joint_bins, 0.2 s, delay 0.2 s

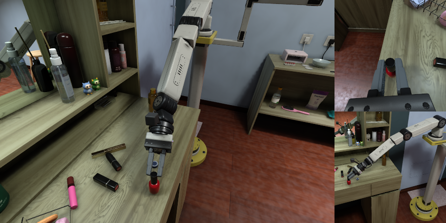R joints -3 98 27 129 11 46, 880 63 67, 87 19 -46, 21 -98 0, 16. Camera 1127 173 425, -79 -26 -56, -34 94 3

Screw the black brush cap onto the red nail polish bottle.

128 128 128 128 128 128 0
